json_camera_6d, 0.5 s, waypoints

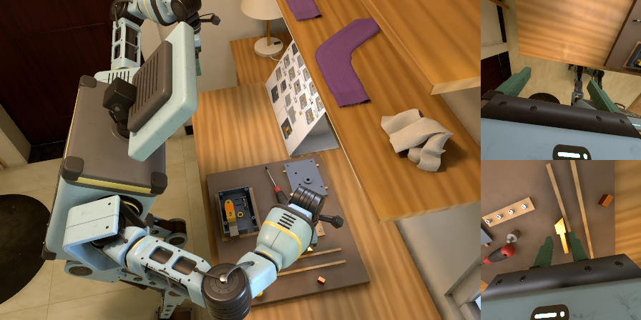R 182 239 1157, 7 63 78, 7 77 -63, 32. L -148 -338 1352, 7 63 78, 13 77 -63, 110. Base. Camera 1152, -7 -63 -78
{"right": {"position": [0.182, 0.239, 1.157], "rotation": [0.996, -0.094, -0.012, 0.065, 0.774, -0.630], "gripper": 0.032}, "left": {"position": [-0.148, -0.338, 1.352], "rotation": [0.989, -0.143, 0.023, 0.126, 0.766, -0.630], "gripper": 0.110}, "base": [0.000, 0.000, 0.000]}

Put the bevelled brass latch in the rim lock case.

{"right": {"position": [0.185, 0.270, 1.195], "rotation": [0.996, -0.091, -0.014, 0.062, 0.773, -0.631], "gripper": 0.032}, "left": {"position": [-0.148, -0.338, 1.352], "rotation": [0.989, -0.143, 0.023, 0.126, 0.767, -0.630], "gripper": 0.110}, "base": [0.000, 0.000, 0.000]}
